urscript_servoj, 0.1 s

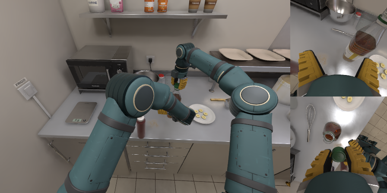R joints 16 54 55 59 -60 94 -96, 673 -163 311, 0 0 -100, -82 -58 0, 31. L joints -38 57 2 98 -98 57 -48, 602 -117 188, 78 24 -58, 31 -95 4, 87. Torso joints 188. Camera 95 3 714, 76 3 -65, 4 -100 0
servoj([0.2797, 0.9502, 0.9554, 1.0377, -1.0388, 1.6346, -1.6741]) # right
rq_move(164) # right
servoj([-0.6679, 0.9933, 0.0285, 1.7029, -1.7141, 0.9940, -0.8380]) # left
rq_move(0) # left
set_torso([0.188])

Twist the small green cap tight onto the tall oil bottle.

servoj([0.2253, 0.9989, 0.9609, 0.8979, -1.0756, 1.6901, -1.9732]) # right
rq_move(206) # right
servoj([-0.7615, 1.1881, -0.0576, 1.5793, -1.8749, 1.1275, -0.6761]) # left
